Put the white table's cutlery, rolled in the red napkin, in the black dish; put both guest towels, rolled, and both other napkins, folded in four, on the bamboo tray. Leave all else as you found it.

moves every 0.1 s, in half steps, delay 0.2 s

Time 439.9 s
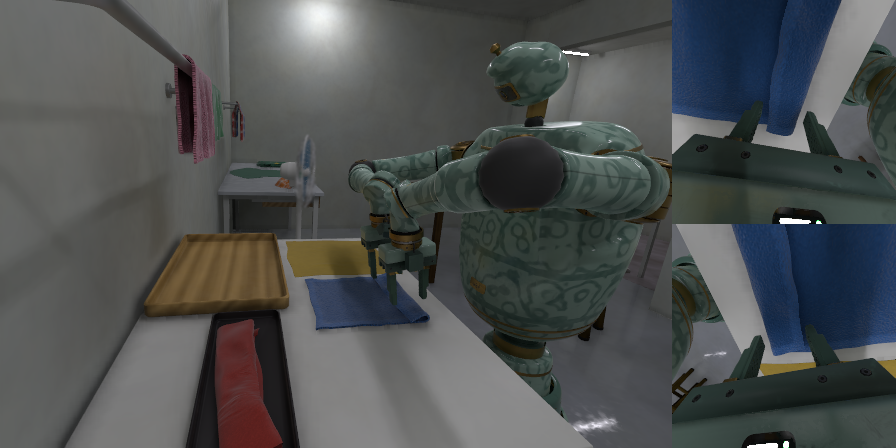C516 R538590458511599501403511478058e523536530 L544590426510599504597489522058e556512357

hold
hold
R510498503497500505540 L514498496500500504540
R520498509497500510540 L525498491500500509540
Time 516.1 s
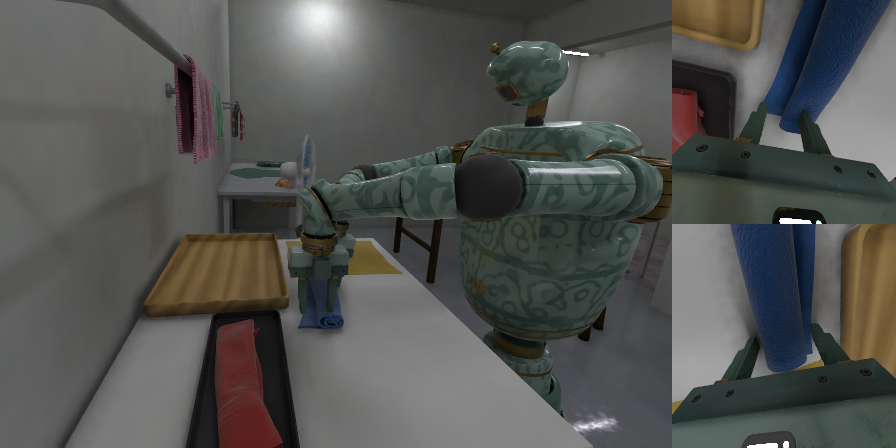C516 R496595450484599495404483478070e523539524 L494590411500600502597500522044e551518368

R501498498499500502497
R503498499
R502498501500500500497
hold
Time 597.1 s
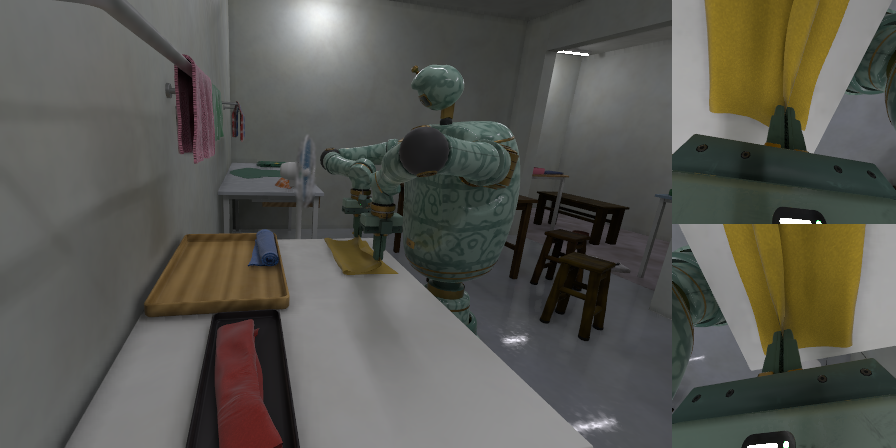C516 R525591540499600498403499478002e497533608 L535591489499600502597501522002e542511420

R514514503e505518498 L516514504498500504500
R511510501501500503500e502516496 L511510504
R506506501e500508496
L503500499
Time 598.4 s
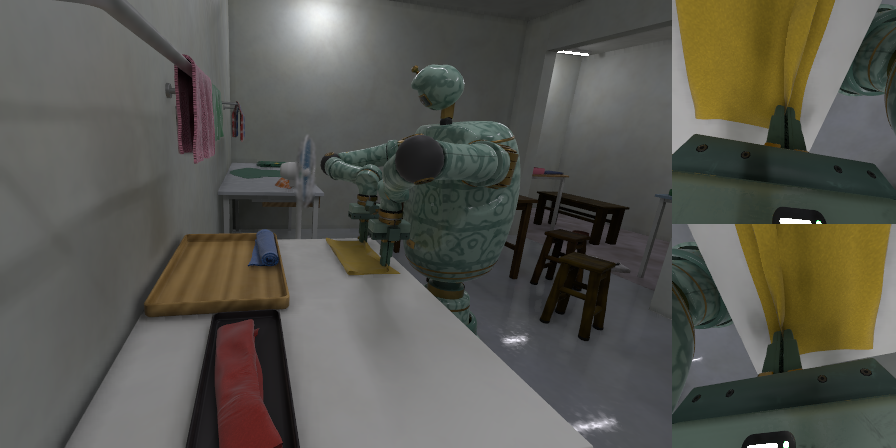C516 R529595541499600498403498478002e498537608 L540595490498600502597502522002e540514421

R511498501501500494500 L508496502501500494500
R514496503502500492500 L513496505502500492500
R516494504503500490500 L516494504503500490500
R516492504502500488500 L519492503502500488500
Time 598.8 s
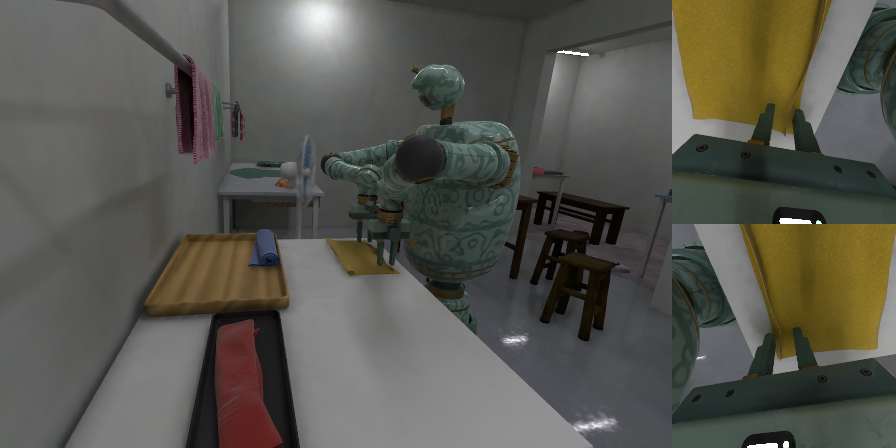C516 R531595542502600499403502478026e498537608 L541594490502600502597498522026e540514421

R515488501501500489500 L516488504502500488500
R514482503503500490500 L513482505503500490500
R512474502503500490500 L510474503502500492500
R508466502502500492500 L509468500502500492500
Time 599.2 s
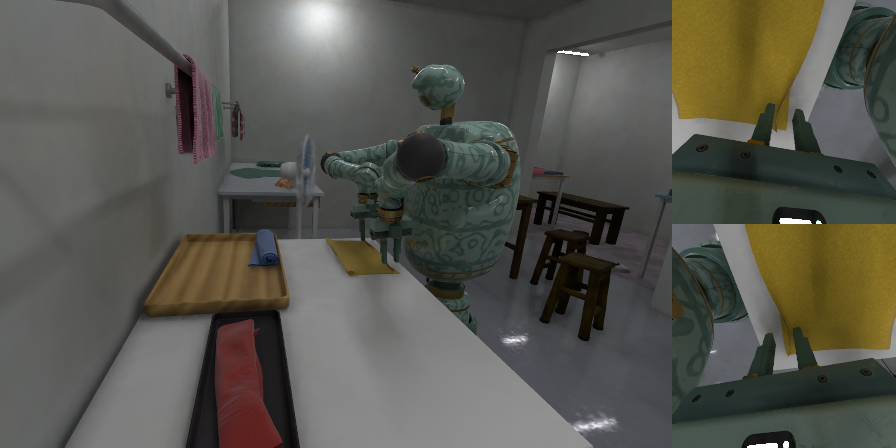C516 R534592542510599501403510478026e497535608 L544592491510599504597489522026e541512421

R504464502502500492500 L506464501502500492500
R503470499501500494500 L502468501501500494500
R503478499500500496500 L502478501500500496500
R504488502 L502488501
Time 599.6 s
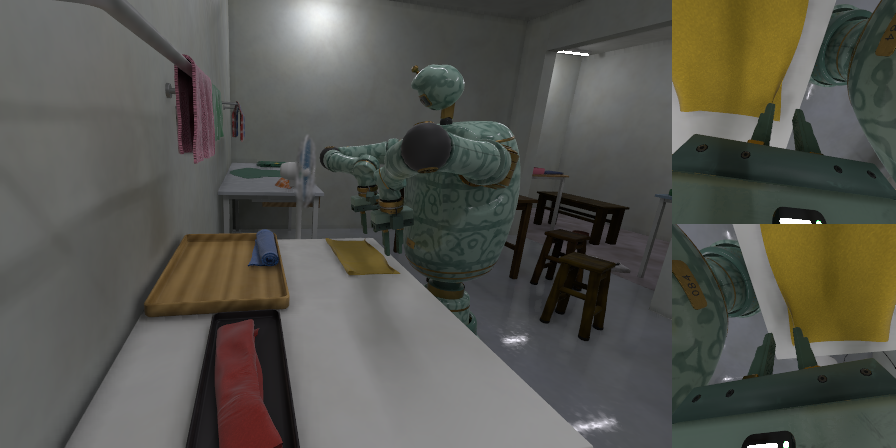C516 R535585543516599502404516478026e496530608 L546585491515599506596484522026e543507420

R502496501
hold
hold
R494496506 L496500498500508500506
R487494511499500502500 L494500494502516501500
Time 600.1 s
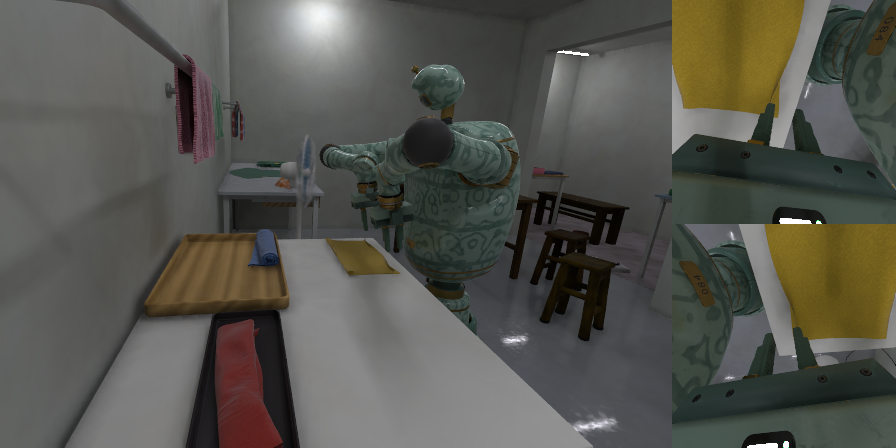C516 R535584543517599502404517478026e496529608 L546583491516599506596483522026e543506420

R479490518497500505500 L489500494503524504500
R473488524499500506500 L488500493503530506500
R472488526499500506500 L486500492503534506500
R472488526498500508500 L485498490504534505500
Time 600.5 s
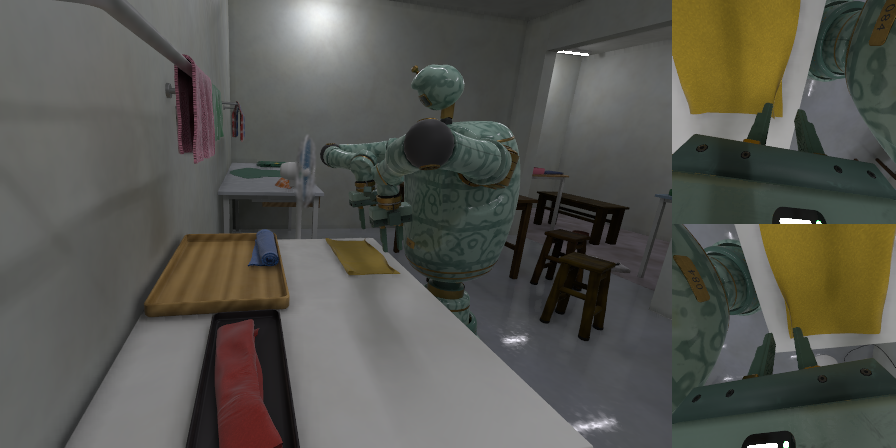C516 R531582545515599501404514478026e498527614 L544583490515599505598485508032e544507419

R472488526498500508500e515496535 L485498490504534505500
R472486526499500506500 L486500492503534506500
R472486526499500506500 L486500492503536506500
R470488527498500508500 L484500491503534506500
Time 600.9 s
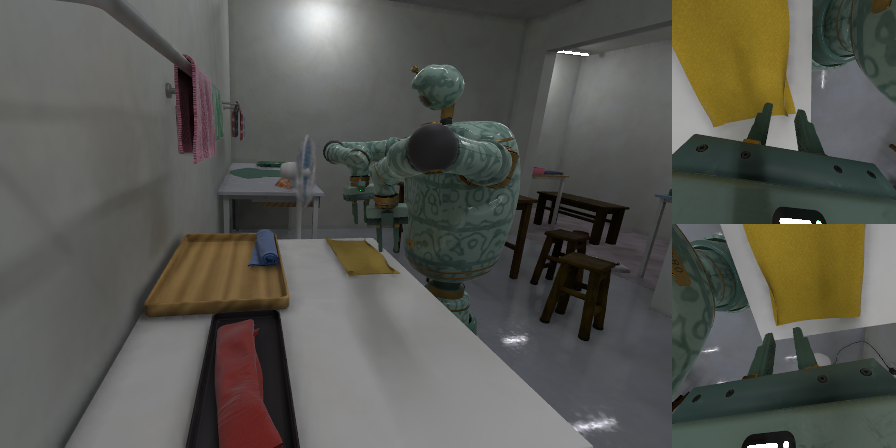C516 R525580551510600499403509478026e501525622 L541583488512599504598489482032e545509417

R470488525498500508500 L485500490503534506500
R472488526499500506500 L487500491503534506500
R471486528499500506500 L488500493503534506500
R470486527498500508500 L488502493503534506500
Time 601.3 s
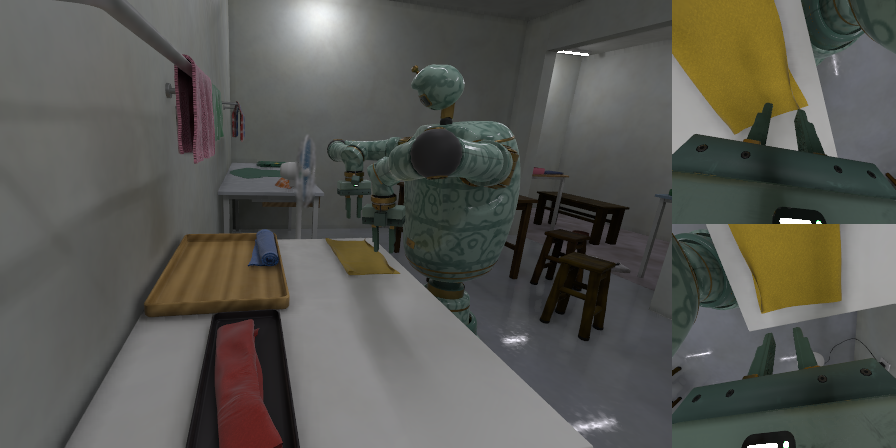C516 R518577557504600498403504477026e505523630 L537584486509600504590494456032e547511415

R469486528498500508500 L489504492503534504500
R469484531499500506500 L492508493503534504500
R468482533497500505500 L494510494502534505500
R467482532496500507500 L496512495501536507500
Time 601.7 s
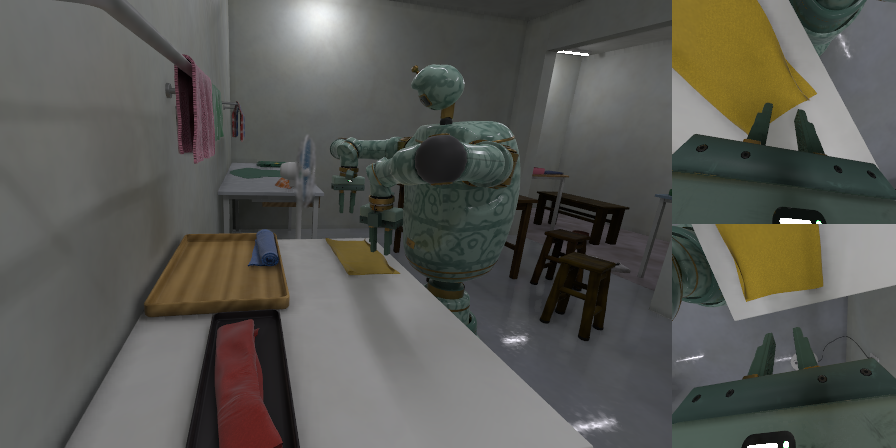C516 R512574563499600496403499477026e510522638 L534584484506600504576498435032e549514413

R468484533498500508500 L497512494500536504500
R468482533498500508500 L497512494500534504500
R466482534497502505500 L496512495500534504500
R467482535497502505500 L496512495500534504500
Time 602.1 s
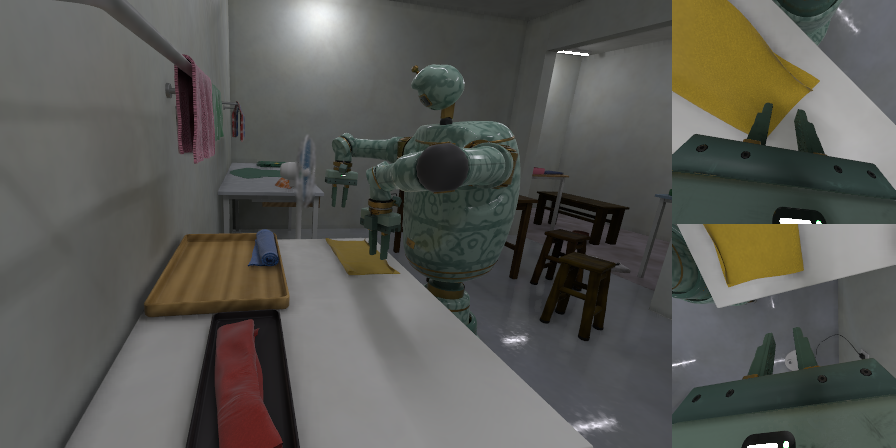C516 R504570570494600493403493477026e516521646 L533587483503600504555501417032e549518412

R467482535498500508500 L496514495500532504500
R466482534498500508500 L494516494502530505500
R466482534499500506500 L497520496501524503500
R468484533499500506500 L499524497501516503500
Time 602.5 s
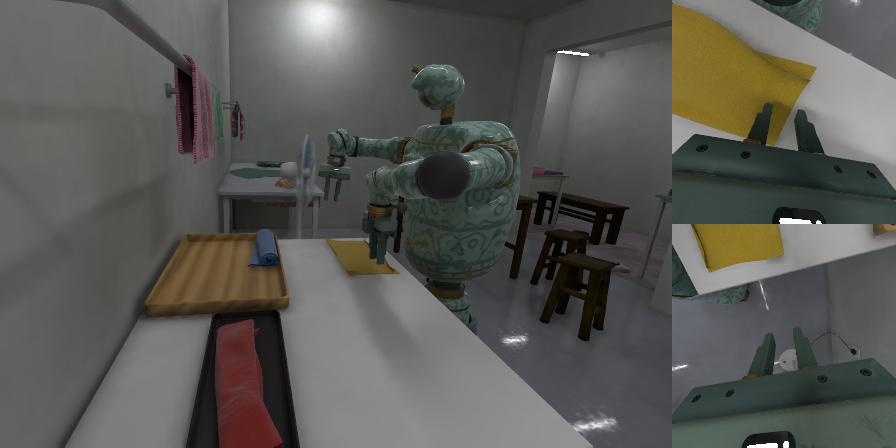C516 R497566577490599491403488478026e523520652 L532590482501600503533503406032e551522411

R470486529 L501526498501510503500
R475490525500500504500 L501522498
R483492518 L500514500
R490496510499500502500 L500508500
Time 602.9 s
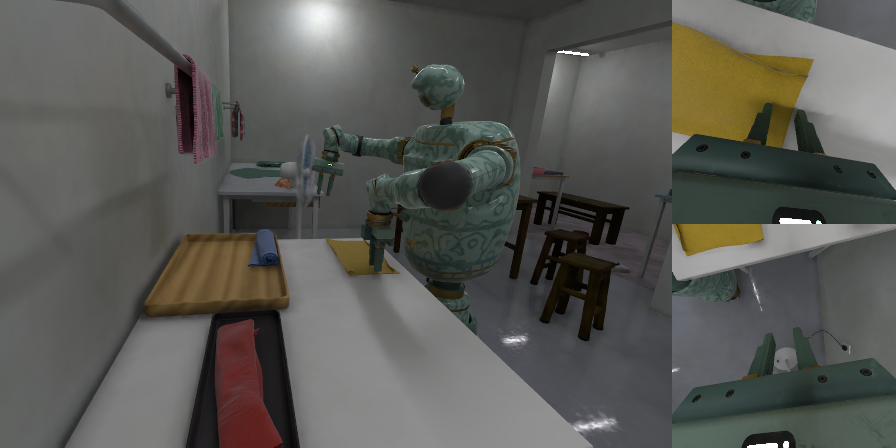C516 R490563583486599490404484478026e527519655 L532595482499600504522504402032e551526411

R495498504 L502504501
hold
hold
hold
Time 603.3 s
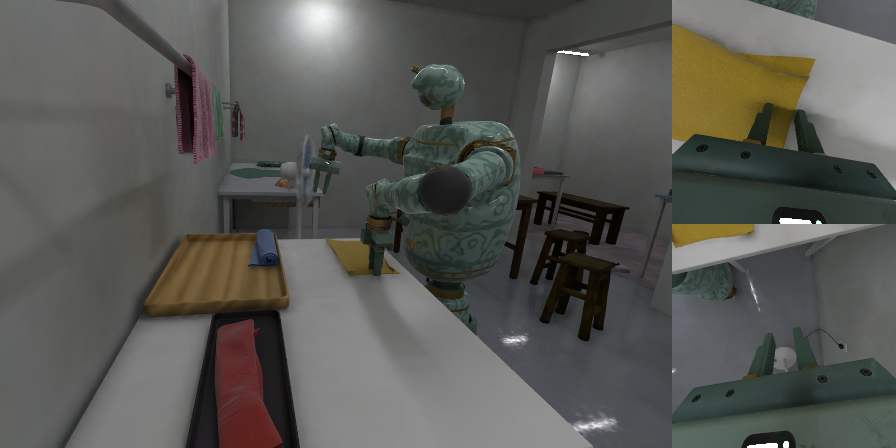C516 R487563585485598489404483478026e528519656 L532597482499600504522504403032e551527411

L500500500
L500502500
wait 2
L503502499498500499497
hold
L500502500500500500497
hold
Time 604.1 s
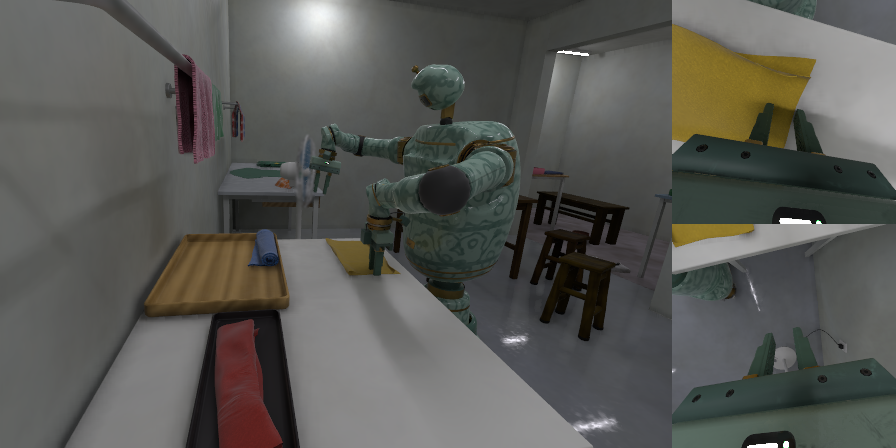C516 R487563585485598489404483478026e528519656 L532597482499600503522503402029e551527412

L501502498500498500497
hold
L501502498500500500497
hold
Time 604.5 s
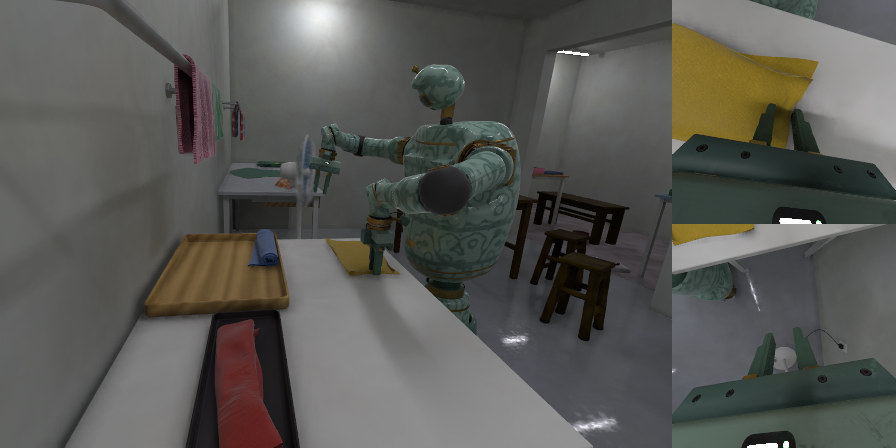C516 R487563585485598489404483478026e528519656 L532597482499600504523504403024e551527411

L501502498498500499497
hold
L502504501500500500497
hold
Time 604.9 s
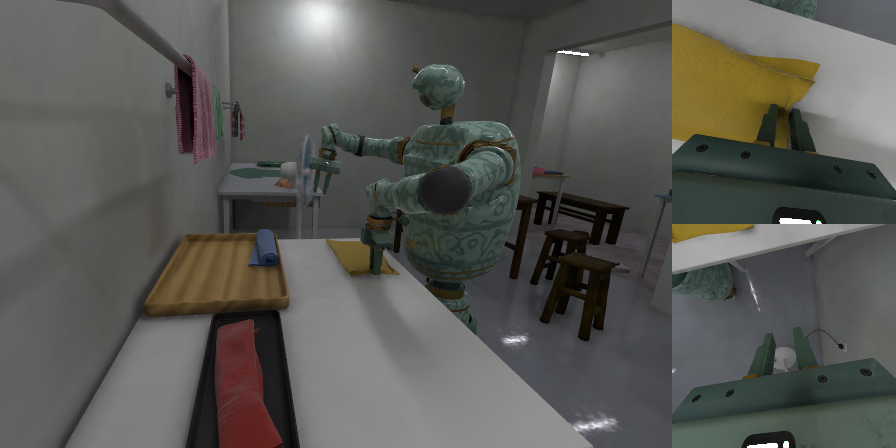C516 R487563585485598489404483478026e528519656 L532597482499600503522503403018e551527412

L501502498500500500497
hold
L501504498498500499497
hold
